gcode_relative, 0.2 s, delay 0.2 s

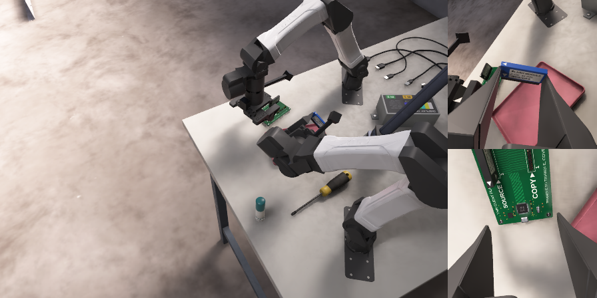R 355 -92 39, 2 -1 -100, -80 61 -2, 75. L 196 50 168, -15 -92 -36, -72 35 -59, 47. Camera 278 722 894, 16 -59 -79, -98 -19 -6

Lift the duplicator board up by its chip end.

T1 G91 G1 X-0.2 Y-0.6 Z-5.2
T2 G91 G1 X0.0 Y0.0 Z0.0 A0.0 B0.0 C0.0 S36.7
